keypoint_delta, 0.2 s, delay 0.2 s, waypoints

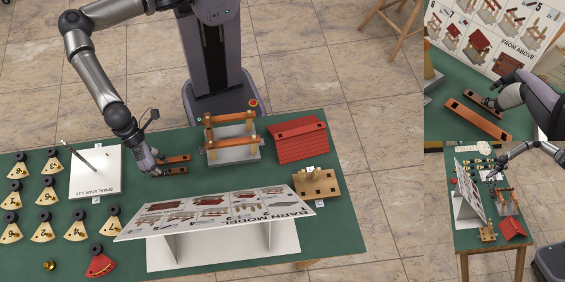R -216 897 356, 44 90 5, 12 0 -99, 11, tips 13 22 105, 13 56 106, 5 37 63, -8 34 55. Base. Camera 958, -8 90 43, 100 9 0

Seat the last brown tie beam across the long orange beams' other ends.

R499525502499501505500501496t500500500i500500500m500500499r500500500 B500500500
